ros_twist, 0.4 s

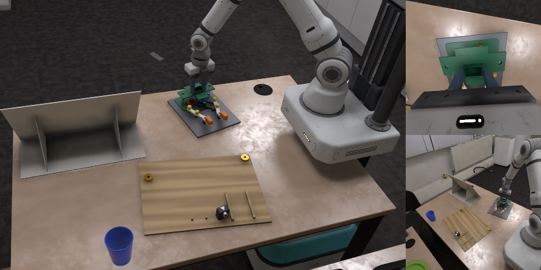R 441 -283 88, 0 0 -100, -97 -23 0, 42. Base. Camera 895 994 1076, -27 -69 -67, -95 30 6

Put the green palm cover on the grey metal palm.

twist: {linear: {x: 0.000, y: 0.000, z: -0.018}, angular: {x: -0.02, y: -0.01, z: -0.02}}
gripper: {position: 0.033}
cmd_vel: {linear: {x: 0.000, y: 0.000}, angular: {z: 0.000}}
